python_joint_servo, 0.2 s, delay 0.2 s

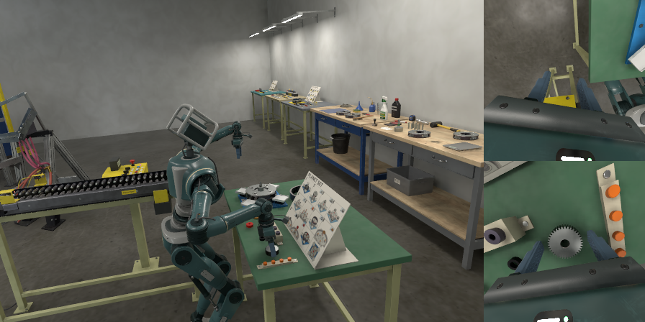R joints 114 115 -115 128 -103 88 30, 268 -470 22, 12 -4 -99, -26 -97 0, 82. L joints 103 72 -80 94 -84 112 -6, 425 425 201, 0 0 -100, -49 -87 0, 50. Torso joints 352. Base. Camera -203 -1638 819, 28 91 -29, 94 -32 -8
right.servo_j([1.986, 2.011, -2.004, 2.230, -1.806, 1.528, 0.515])
right.gripper.move(0.082)
left.servo_j([1.795, 1.253, -1.399, 1.637, -1.469, 1.950, -0.103])
left.gripper.move(0.050)
torso.move(0.352)
base.move(0.000, 0.000, 0.000)

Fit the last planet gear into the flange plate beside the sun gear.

right.servo_j([1.983, 2.011, -2.003, 2.222, -1.800, 1.528, 0.501])
right.gripper.move(0.070)
left.servo_j([1.795, 1.253, -1.399, 1.638, -1.470, 1.951, -0.104])
base.move(0.000, 0.000, 0.001)
